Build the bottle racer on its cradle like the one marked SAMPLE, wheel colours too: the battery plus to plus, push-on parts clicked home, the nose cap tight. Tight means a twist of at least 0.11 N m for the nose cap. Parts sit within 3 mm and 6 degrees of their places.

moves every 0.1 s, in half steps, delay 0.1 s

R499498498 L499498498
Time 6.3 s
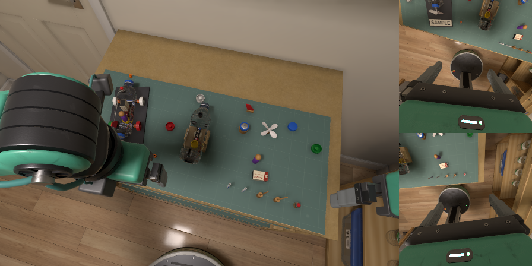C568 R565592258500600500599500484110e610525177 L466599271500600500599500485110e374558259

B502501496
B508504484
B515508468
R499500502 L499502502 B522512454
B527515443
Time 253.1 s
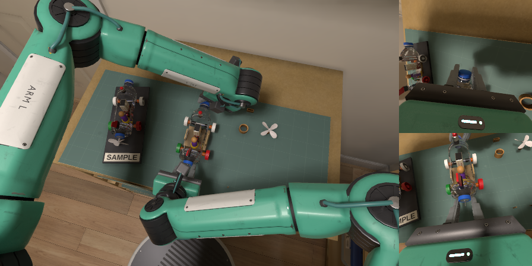C568 R487659292518570569597500475027e562584253 L499660343460588528586546478029e439573330

L503498495484500438500
L503498495484500438500e378516489
L503500495484500438500
L503500495484500438500
L503500495484502438500
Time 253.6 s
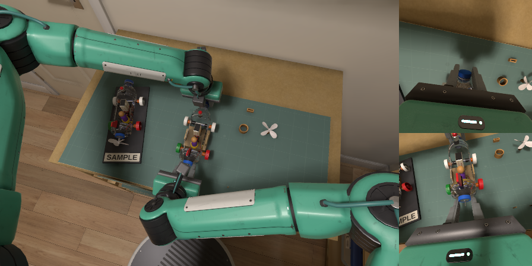C568 R487658292518570569597500475027e562583253 L500660343510598515597494476029e406576328

L503498495484502438500
L503498495482500439500
L502496493482500439500
L503496495486500444500
L503498495487500449500
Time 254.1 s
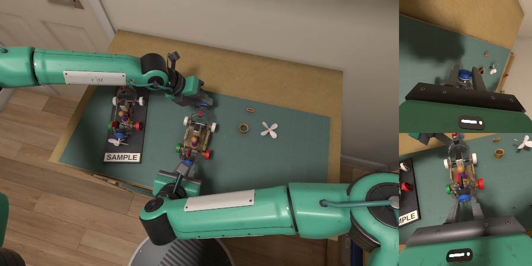C568 R487659292518570569597500475027e562583253 L501659342563578501576438481029e381585319

L501498496489500453500
L501500496491500461500
L499500496494500473500
L499498496496500487500
hold
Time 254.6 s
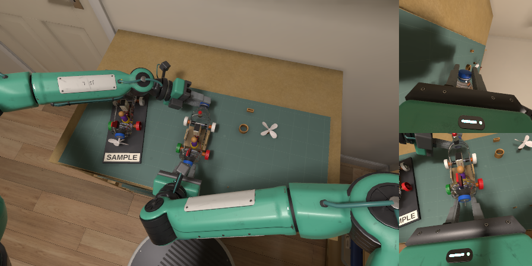C568 R487659292518570569597500475027e562583253 L501659342588548496547413489029e372599311

hold
L499500496500500500514
hold
Le501514498
hold
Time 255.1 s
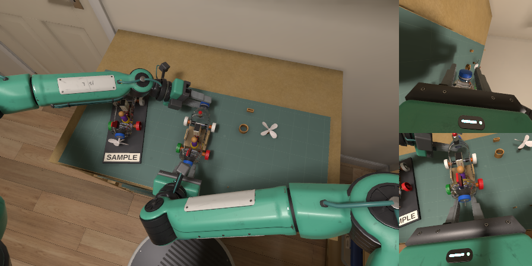C568 R487659292518570569597500475027e562583253 L501659342589546496546412489043e372600310

hold
L503496497504502513500
L501498496509502531500
L501498498512500542500e528438533
L498500499513500551500
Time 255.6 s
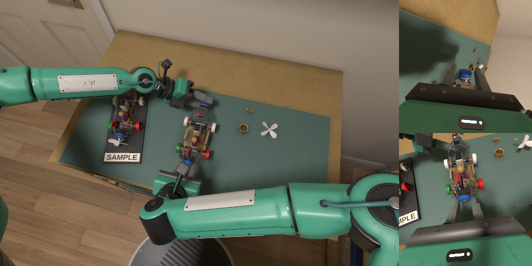C568 R487659292518570569597500475027e562583253 L501659342581559497558420485043e374595313

L498502499515500558500
L496502499516498564500
L496500499518498570500
L496500499520500575500
L498500499520500577500
